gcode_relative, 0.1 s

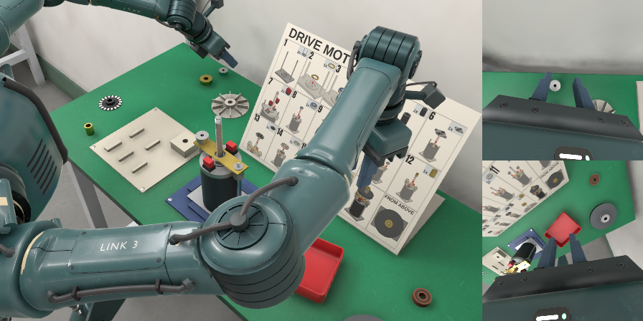R 559 -240 1046, -1 0 -100, 2 -100 0, 26. L 616 375 854, 57 8 -81, 17 -99 2, 42. Base. Camera 186 -603 1587, 30 62 -73, 90 -43 0

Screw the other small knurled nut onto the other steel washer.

T2 G91 G1 X-1.9 Y1.8 Z-2.6 A-0.2 B0.1 C-0.2 S41.8
